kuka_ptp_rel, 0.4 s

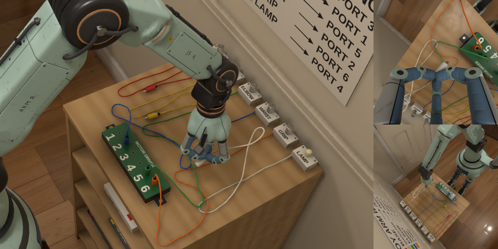R joints 7 24 107 -15 41 -97, 448 -101 138, -2 -18 -98, -21 96 -17, 2, tips 0 -8 132, 7 4 129, -7 6 133. Torso joints 264. Base. Camera -89 -635 1249, 39 46 -80, 84 -53 11

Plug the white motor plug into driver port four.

PTP_REL {A1 -9.03, A2 -8.55, A3 17.13, A4 -25.69, A5 -12.89, A6 42.76}
GRIP(0.0)
